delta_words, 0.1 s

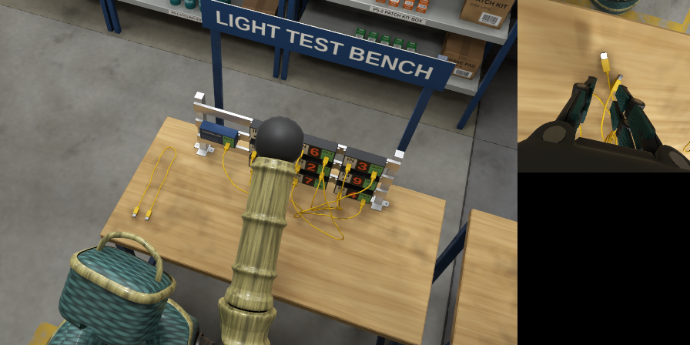R 44 1677 783, -9 99 12, -89 -13 44, 35. Base. Camera 2591, 3 84 54, 100 -3 0

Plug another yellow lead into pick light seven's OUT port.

R left 9 down 14 near 15 tipnear 11 ccw 13 tipright 1
